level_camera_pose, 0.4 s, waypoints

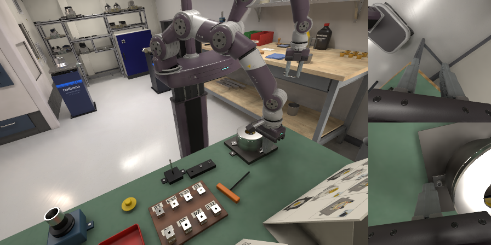R 278 531 560, 0 100 -1, -46 1 89, 0. L 516 359 912, 0 100 1, 91 1 -41, 40. Base. Camera 1420, -6 54 84, 99 12 0
R570633390500600499454501589000 L629590478500600501591501459040 B500500500

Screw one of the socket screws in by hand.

R567633391500600499454501589000 L629590478500600500591500458040
